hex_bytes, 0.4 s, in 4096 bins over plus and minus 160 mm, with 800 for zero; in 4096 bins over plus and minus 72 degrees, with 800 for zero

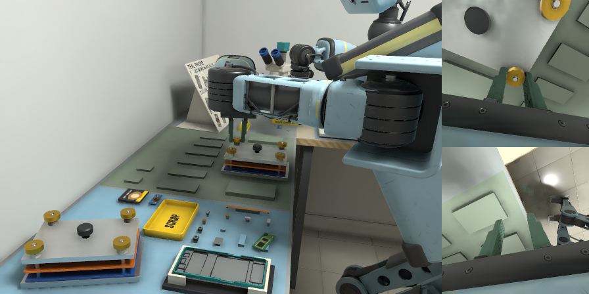R 287 337 1301, 0 100 0, 92 0 -40, 38. L 65 379 1112, 0 100 0, -100 0 0, 27. Base. Camera 1221, 1 35 94, 100 -3 0

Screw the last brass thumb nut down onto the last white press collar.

800800800800800800A787FB7FF8017FF8007DFA72800800800
